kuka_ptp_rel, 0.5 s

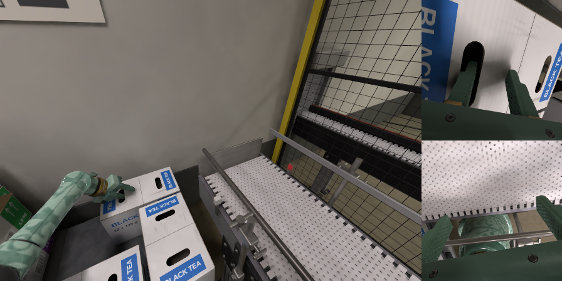R joints 66 145 -42 136 -79 90 -164, 273 -449 645, 0 1 -100, -65 -76 0, 110. L joints 31 41 9 69 87 -76 -137, 597 515 308, 55 -25 -79, 57 -58 58, 38. Torso joints 124. Base. Head 17 33. Camera 259 26 892, 80 25 -55, 29 -96 0

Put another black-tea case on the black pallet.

R: PTP_REL {A1 0.06, A2 0.08, A3 0.05, A4 -0.04, A5 0.06, A6 0.09, A7 -0.12}
L: PTP_REL {A1 -5.32, A2 8.55, A3 2.71, A4 16.82, A5 3.43, A6 -8.71, A7 19.99}
L: GRIP(38.7)
SET_base({forward -0.1, left 0.1, turn_left 0.04})
